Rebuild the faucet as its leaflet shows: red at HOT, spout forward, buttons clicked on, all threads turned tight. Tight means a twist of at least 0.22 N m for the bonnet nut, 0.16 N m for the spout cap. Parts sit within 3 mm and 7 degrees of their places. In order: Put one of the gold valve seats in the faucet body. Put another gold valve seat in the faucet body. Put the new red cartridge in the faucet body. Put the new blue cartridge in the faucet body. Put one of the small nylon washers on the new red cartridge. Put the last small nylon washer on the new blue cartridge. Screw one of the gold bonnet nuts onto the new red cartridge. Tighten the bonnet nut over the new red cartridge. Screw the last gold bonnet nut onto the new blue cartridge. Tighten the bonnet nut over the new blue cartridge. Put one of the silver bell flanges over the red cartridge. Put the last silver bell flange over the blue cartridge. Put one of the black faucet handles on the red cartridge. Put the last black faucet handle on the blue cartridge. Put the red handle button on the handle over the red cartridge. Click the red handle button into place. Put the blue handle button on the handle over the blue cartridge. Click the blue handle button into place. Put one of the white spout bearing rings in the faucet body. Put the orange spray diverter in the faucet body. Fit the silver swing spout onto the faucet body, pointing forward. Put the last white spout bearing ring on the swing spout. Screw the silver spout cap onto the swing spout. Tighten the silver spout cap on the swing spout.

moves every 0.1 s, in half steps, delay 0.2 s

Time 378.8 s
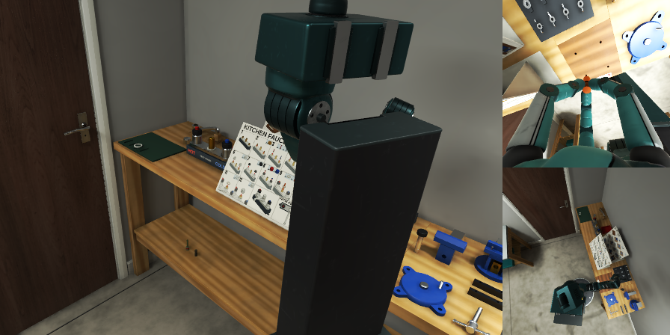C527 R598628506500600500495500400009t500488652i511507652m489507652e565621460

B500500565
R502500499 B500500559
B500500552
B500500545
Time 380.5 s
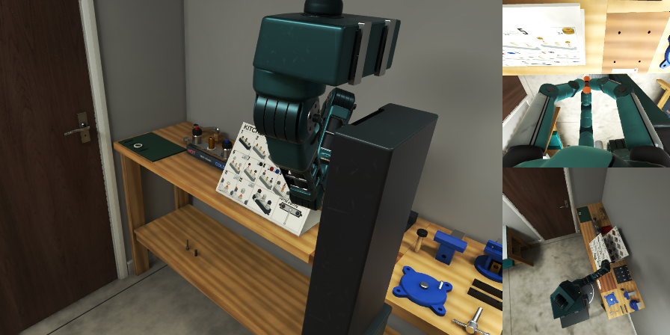C527 R563628521500600500529500404009t500488652i511507652m489507652e547621467

B514500500
B520500500
B525500500
B530500501
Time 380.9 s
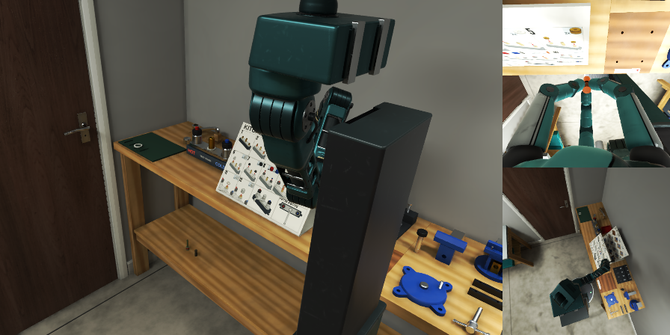C527 R559628524500600500528500404009t500488652i511507652m489507652e543621470

Rt500511494i486493492m513494493 B534500501
B539500500
B544500500
B548500500
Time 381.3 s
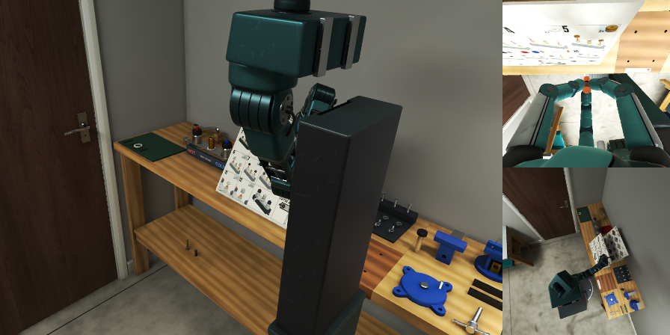C527 R548628534500600500529500404008t500489652i511507652m489507652e532621480

B552500499
B555500499
B559500499
B562500499
